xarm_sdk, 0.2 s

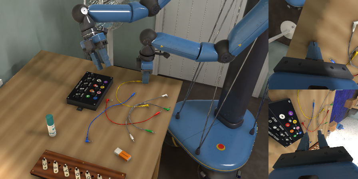R 664 -113 152, -9 63 -77, -58 59 56, 32. L 464 -93 12, 0 0 -100, 51 86 0, 2. Camera 1107 792 867, -42 -64 -64, -85 53 3
right.set_servo_cartesian([663.7, -113.3, 151.7, 144.1, 18.4, -148.1])
right.set_gripper_position(285)
left.set_servo_cartesian([464.2, -92.9, 12.0, -180.0, -0.1, 149.0])
left.set_gripper_position(19)

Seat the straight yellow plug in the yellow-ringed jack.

right.set_servo_cartesian([660.2, -113.3, 151.2, 143.3, 18.2, -148.9])
left.set_servo_cartesian([464.4, -93.0, 13.7, -179.9, -0.3, 149.0])
left.set_gripper_position(2)
